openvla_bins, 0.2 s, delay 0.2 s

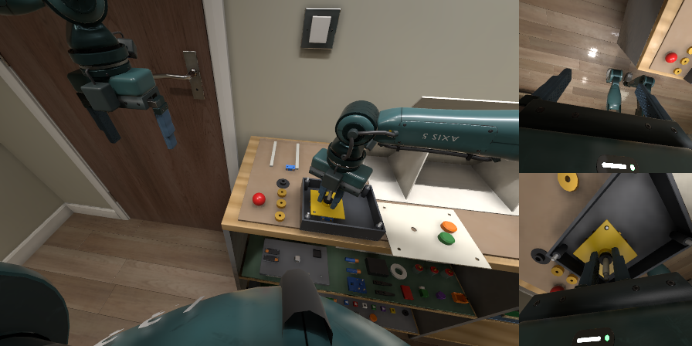R 167 66 489, 0 72 69, 77 44 -46, 22. L -226 -66 386, 0 72 69, 99 11 -12, 110. Base. Camera 437, 0 -72 -69

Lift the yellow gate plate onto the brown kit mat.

128 115 116 128 128 128 43 128 128 128 128 128 128 255 128 128 128
